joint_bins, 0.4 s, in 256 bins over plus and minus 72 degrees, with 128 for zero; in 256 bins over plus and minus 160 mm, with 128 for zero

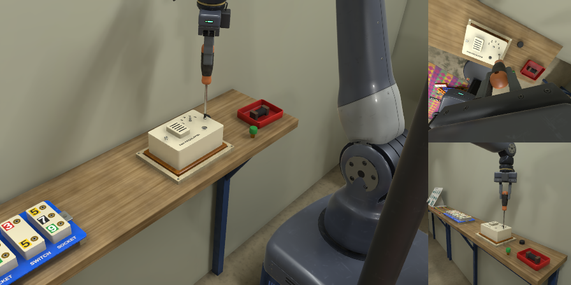R joints 0 29 70 0 80 133, 541 3 254, 1 0 -100, 73 -68 1, 31. Torso joints 525. Base. Camera -242 671 720, 61 -55 -57, -64 -76 4

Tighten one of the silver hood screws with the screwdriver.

128 128 127 128 130 133 50 128 128 128 128
